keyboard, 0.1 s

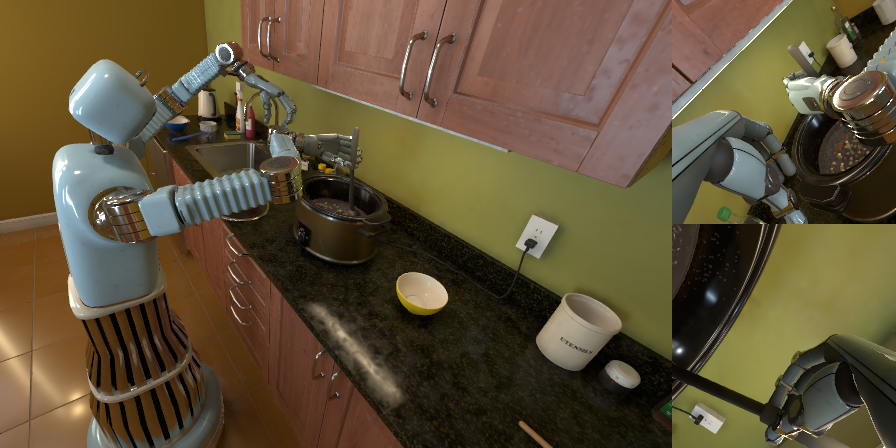R 91 330 924, 65 10 -75, 75 3 66, 16, tips 16 73 128, 24 105 128, 7 105 128, -11 105 122, -28 103 106. L -179 268 1085, 0 100 0, -99 0 12, 46, tips 16 -58 127, 25 -120 127, 6 -121 127, -11 -121 123, -27 -124 106. Camera 652, 7 52 85, 99 -13 0

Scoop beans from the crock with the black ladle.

R> a2 f1 w3 x15
